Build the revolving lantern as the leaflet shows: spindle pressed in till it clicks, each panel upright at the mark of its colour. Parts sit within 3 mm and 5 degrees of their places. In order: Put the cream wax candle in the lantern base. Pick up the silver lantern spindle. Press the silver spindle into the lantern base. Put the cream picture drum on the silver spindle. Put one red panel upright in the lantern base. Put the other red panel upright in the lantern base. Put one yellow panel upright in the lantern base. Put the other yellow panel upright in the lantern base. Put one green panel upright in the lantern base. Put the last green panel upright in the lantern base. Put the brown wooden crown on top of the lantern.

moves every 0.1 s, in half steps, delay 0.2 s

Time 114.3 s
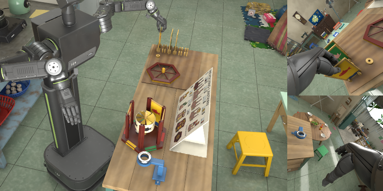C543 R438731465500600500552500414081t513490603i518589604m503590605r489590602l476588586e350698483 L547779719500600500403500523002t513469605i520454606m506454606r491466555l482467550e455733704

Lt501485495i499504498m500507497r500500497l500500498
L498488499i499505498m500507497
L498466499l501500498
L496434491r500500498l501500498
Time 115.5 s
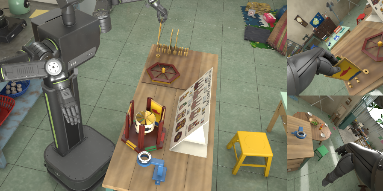C543 R438731465500600500552500414081t513490603i518589604m503590605r489590602l476588586e350698483 L544751703501600501403500525000t513468605i520454605m506455606r492466550l482467545e450722706

L506476358498538499500
L507480356500540500500t501487496m499508496r500499499l500499500
L507482356498540499500e560498498
L505482355498540499500e564484495
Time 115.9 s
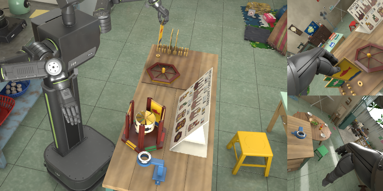C543 R438731465500600500552500414081t513490603i518589604m503590605r489590602l476588586e350698483 L545745681501600501409501542000t513468605i520454605m506455606r492466548l482466543e455720706

L502482356498540499500e566476492
L500482355498540499500
L498484356498542499500
L496482355498542499500
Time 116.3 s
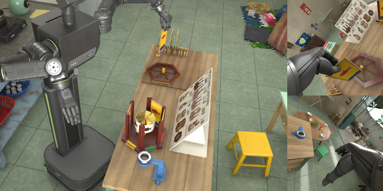C543 R438730465500600500552500414081t513490603i518589604m503590605r489590602l476588586e350698483 L546742658502600501421501561000t513468605i520454605m507455606r492465547l482465543e466717705

L493482356498542499500
L490482357498542499500
L486482356499542497500
L482480359499540497500
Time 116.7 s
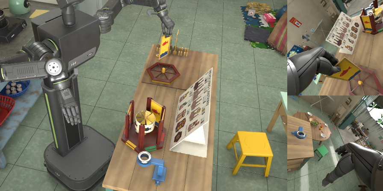C543 R438731465500600500552500414081t513490603i518589604m503590605r489590602l476588586e350698483 L546739634503600501437501578000t513468605i520454605m507455606r492465547l482465543e482715701

L478480359499540497500
L475480360498540499500
L472480361496542498500
L468482360496542498500
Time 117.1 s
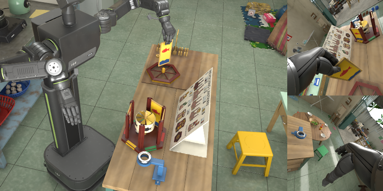C543 R438731465500600500552500414081t513490603i518589604m503590605r489590602l476588586e350698483 L544737613504600501454501589000t513468605i520454605m507455606r492465547l482465543e495714694

L464482363498542499500e591498401
L462480364498542499500e583492395
L457480364498540499500
L453482366497540496500
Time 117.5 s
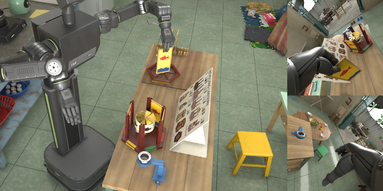C543 R438731465500600500552500414081t513490603i518589604m503590605r489590602l476588586e350698483 L539734587504600499479502598000t513468605i520454605m507455606r492465547l482465543e515714675

L451482367497540496500
L448484368496540498500
L445486369498542499500e541490368
L443490370498540499500e530486367
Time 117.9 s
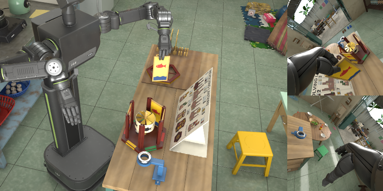C543 R438731465500600500552500414081t513490603i518589604m503590605r489590602l476588586e350698483 L534731568505600498499502600000t513468605i520454605m507455606r492465547l482465543e524713661

L440494370496540498500t502487495m498509495r499499499
L436496373496540498500
L435498375496540498500
L435500375496540498500e491488368
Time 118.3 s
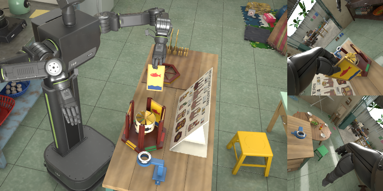C543 R438731465500600500552500414081t513490603i518589604m503590605r489590602l476588586e350698483 L524729543504600496525503597000t514468605i520454605m506455605r491464547l482465543e531711633

L433500376496540498500m499507497e480486367
L433498376496540498500e469484363
L432498377496540500500e458478366
L436500386496536500500e451480379
